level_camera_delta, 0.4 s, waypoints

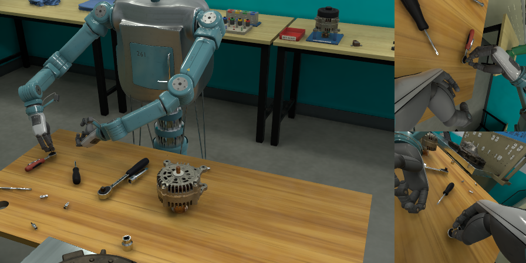R -576 913 1537, 21 97 8, 12 6 -99, 1, tips 15 38 124, 24 55 125, 6 54 125. L -471 864 1594, -59 -12 80, 42 -89 18, 19, tips 17 -23 107, 17 -70 108, 6 -44 74. Base. Camera 958, -1 48 87, 100 1 0

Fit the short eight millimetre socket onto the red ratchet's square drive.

R501501500498497501499t501509497i498494498m500495498 L500500500500500500501t500500500i500500500m500500500 B500500500
